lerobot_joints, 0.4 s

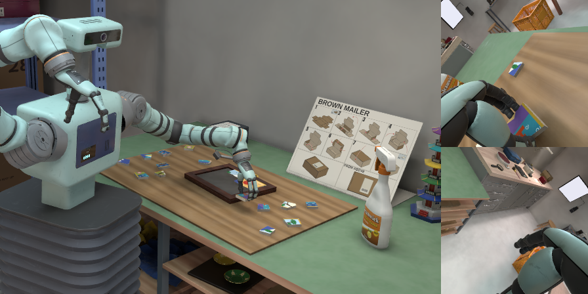R joints 33 134 0 98 155 -90 42, 364 -392 505, 0 0 -100, 100 0 0, 81, tips 13 -10 103, 18 89 104, 3 90 105. L joints 3 60 5 110 93 -78 7, 419 391 65, -1 0 -100, -87 49 0, 37, tips 13 -14 104, 18 -64 105, 4 -63 105. Torso joints 286. Base. Camera 1137 -1366 874, -40 86 -32, 90 44 5
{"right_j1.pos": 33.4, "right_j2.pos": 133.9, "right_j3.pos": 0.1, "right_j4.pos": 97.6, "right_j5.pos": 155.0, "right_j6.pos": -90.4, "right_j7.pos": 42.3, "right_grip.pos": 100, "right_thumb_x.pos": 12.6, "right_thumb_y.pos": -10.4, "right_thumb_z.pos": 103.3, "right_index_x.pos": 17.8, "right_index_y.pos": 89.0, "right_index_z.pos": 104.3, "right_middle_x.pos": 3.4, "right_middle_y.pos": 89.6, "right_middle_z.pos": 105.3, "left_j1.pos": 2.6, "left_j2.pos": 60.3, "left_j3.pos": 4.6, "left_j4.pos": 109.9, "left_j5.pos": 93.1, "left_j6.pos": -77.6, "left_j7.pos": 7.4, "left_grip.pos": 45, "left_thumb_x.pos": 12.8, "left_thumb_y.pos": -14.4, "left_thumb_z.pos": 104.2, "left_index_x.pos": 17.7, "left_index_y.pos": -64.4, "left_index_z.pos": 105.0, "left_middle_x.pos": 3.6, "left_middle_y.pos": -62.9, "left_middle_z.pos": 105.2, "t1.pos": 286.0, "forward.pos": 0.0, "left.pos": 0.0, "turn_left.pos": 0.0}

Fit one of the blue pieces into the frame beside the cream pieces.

{"right_j1.pos": 33.3, "right_j2.pos": 134.0, "right_j3.pos": 0.2, "right_j4.pos": 97.3, "right_j5.pos": 155.1, "right_j6.pos": -90.5, "right_j7.pos": 42.3, "right_grip.pos": 100, "right_thumb_x.pos": 12.6, "right_thumb_y.pos": -10.3, "right_thumb_z.pos": 103.3, "right_index_x.pos": 17.8, "right_index_y.pos": 89.0, "right_index_z.pos": 104.3, "right_middle_x.pos": 3.4, "right_middle_y.pos": 89.6, "right_middle_z.pos": 105.3, "left_j1.pos": -4.4, "left_j2.pos": 60.2, "left_j3.pos": 9.4, "left_j4.pos": 116.0, "left_j5.pos": 81.3, "left_j6.pos": -76.5, "left_j7.pos": 26.5, "left_grip.pos": 27, "left_thumb_x.pos": 13.7, "left_thumb_y.pos": -25.1, "left_thumb_z.pos": 102.3, "left_index_x.pos": 17.5, "left_index_y.pos": -57.6, "left_index_z.pos": 104.1, "left_middle_x.pos": 3.7, "left_middle_y.pos": -59.5, "left_middle_z.pos": 104.7, "t1.pos": 284.9, "forward.pos": -0.2, "left.pos": 0.0, "turn_left.pos": 0.0}
